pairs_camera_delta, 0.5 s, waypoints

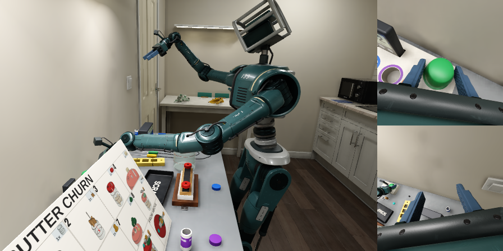R -240 -394 1363, -75 63 -19, -44 -27 86, 65. L -378 192 876, -77 63 0, -23 -29 93, 58. Base. Camera 499, 4 -96 -28

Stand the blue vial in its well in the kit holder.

R: position x=-52 y=+191 z=+36 rotation rx=+0.1 ry=-18.7 rz=-5.9 | L: position x=+59 y=-101 z=-18 rotation rx=-0.4 ry=+5.6 rz=+2.4
